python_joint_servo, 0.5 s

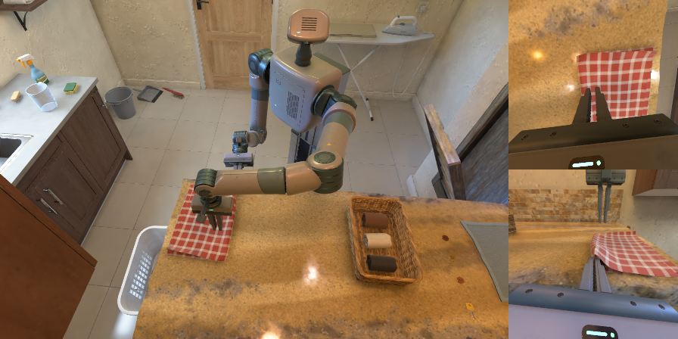R joints 3 -1 -33 131 -164 57 -3, 517 119 21, 67 71 -21, 70 -70 -14, 3. L joints 107 34 -111 82 -75 82 -91, 696 254 89, 0 1 -100, 72 -70 -1, 11. Torso joints 845. Camera 903 728 1013, -40 -50 -77, -78 63 -1
right.servo_j([0.053, -0.022, -0.576, 2.286, -2.859, 1.001, -0.056])
right.gripper.move(0.003)
left.servo_j([1.876, 0.601, -1.937, 1.423, -1.301, 1.430, -1.587])
left.gripper.move(0.011)
torso.move(0.845)

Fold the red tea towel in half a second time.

right.servo_j([0.053, -0.023, -0.577, 2.286, -2.860, 1.001, -0.057])
right.gripper.move(0.006)
left.servo_j([1.871, 0.385, -1.900, 1.464, -1.268, 1.398, -1.337])
left.gripper.move(0.000)
